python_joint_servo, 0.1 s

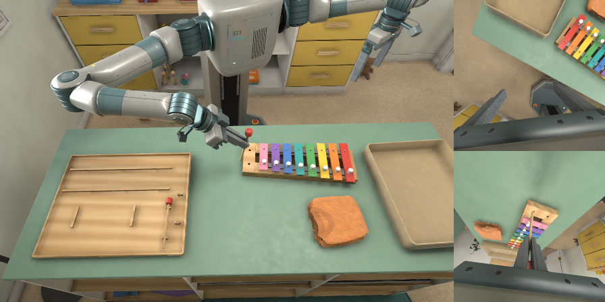R joints 101 70 -95 126 -68 53 156, 507 -202 960, 17 65 -74, -97 26 0, 7. L joints 110 65 -81 126 -67 106 -100, 431 333 1026, 0 0 -100, 24 -97 0, 128. Torso joints 588. Base. Camera 960 -454 1658, -53 22 -82, 40 92 -1
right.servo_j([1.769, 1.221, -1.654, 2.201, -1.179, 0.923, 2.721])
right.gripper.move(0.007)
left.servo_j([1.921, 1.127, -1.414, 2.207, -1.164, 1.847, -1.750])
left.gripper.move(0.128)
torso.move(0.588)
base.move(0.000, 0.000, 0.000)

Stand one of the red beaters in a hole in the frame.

right.servo_j([1.712, 1.257, -1.679, 2.291, -1.327, 0.722, 2.881])
right.gripper.move(0.000)
